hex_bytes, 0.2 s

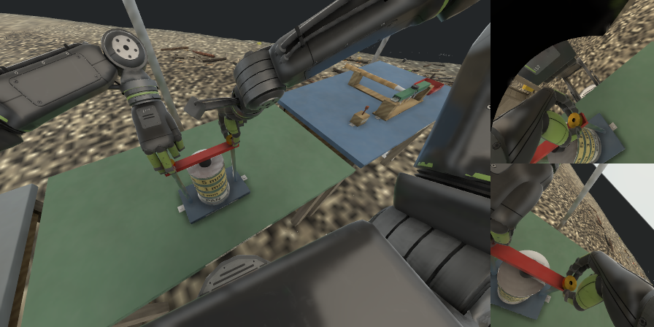R -38 315 334, 0 100 -1, -44 1 90, 24, tips 15 28 124, 24 67 125, 6 66 125, -10 42 56, -22 42 51. L -191 313 247, 0 100 0, -43 0 90, 24, tips 15 -27 124, 24 -65 125, 6 -67 125, -10 -43 56, -22 -42 51. Base. Head -22 52. Camera 1291, 0 79 61, 100 0 0

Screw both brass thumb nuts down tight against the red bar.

8048047F67F881299FE607E676282E81586481780085D81F8008008008008008007F78087FC7FF80B9A0E4C7ED87E8218107A68177FF7C78128008008007EF7F57FB800800800800800
